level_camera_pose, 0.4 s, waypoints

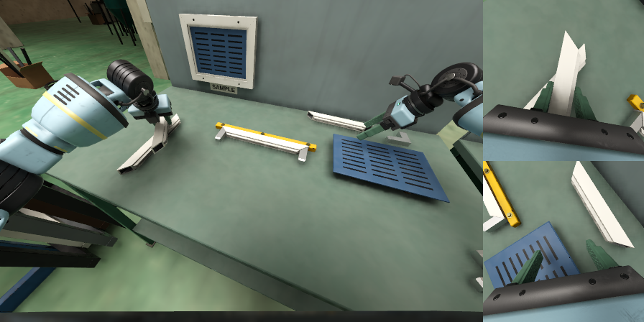R 425 330 455, -38 86 33, 66 0 75, 84. L -289 331 505, -12 86 49, 97 0 25, 38. Base. Head 0 47. Camera 403, 0 73 68, 100 0 0
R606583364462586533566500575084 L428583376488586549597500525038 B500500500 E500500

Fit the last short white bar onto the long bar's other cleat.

L428583376488586549597500525028 B506441562
